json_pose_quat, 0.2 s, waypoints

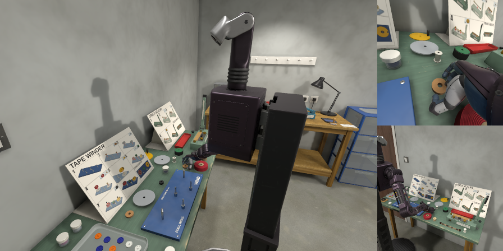R 378 -255 -1, 27 40 -88, 82 -57 0, 30, tips 13 10 91, 13 69 91, 5 37 62, -8 34 55, -18 33 50. Base. Camera -87 598 686, 43 -82 -38, -89 -46 1
{"arm": {"position": [0.378, -0.255, -0.001], "rotation": [0.118, -0.858, -0.450, -0.220], "gripper": 0.030, "thumb": [0.013, 0.010, 0.091], "index": [0.013, 0.069, 0.091], "middle": [0.005, 0.037, 0.062], "ring": [-0.008, 0.034, 0.055], "little": [-0.018, 0.033, 0.050]}, "base": [0.000, 0.000, 0.000]}

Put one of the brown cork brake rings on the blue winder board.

{"arm": {"position": [0.378, -0.254, -0.003], "rotation": [0.117, -0.858, -0.449, -0.220], "gripper": 0.023, "thumb": [0.013, 0.015, 0.091], "index": [0.013, 0.064, 0.091], "middle": [0.005, 0.037, 0.063], "ring": [-0.008, 0.034, 0.056], "little": [-0.017, 0.033, 0.050]}}
